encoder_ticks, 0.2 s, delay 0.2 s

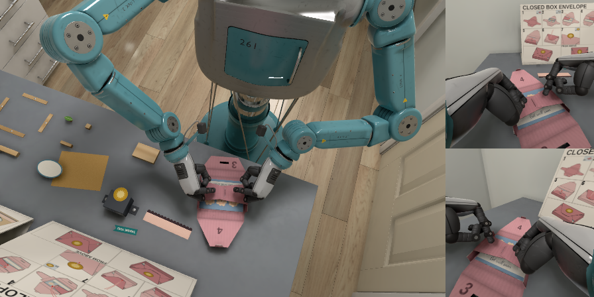R joints 106 29 -147 111 155 29 0, 464 -66 861, -8 60 -79, 99 14 1, 0, tips 21 44 80, 17 49 125, 6 44 75. L joints 39 33 -66 117 7 -57 99, 452 5 865, 10 -63 -77, -99 -13 -2, 0, tips 21 -44 80, 18 -47 124, 6 -43 75. Torso joints 310. Base. Camera 718 -29 1733, -40 -3 -92, -19 98 5
3259,2379,372,3315,3809,2383,2049,0,21,44,80,17,49,125,6,44,75,2491,2421,1292,3378,2124,1398,3179,0,21,-44,80,18,-47,124,6,-43,75,310,0,0,2048

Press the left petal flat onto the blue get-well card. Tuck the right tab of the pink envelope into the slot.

3206,2501,424,3367,3614,2381,1852,0,21,44,81,17,48,125,6,44,75,2388,2545,1329,3452,2039,1528,3237,0,22,-44,80,17,-48,125,6,-44,75,310,0,0,2048
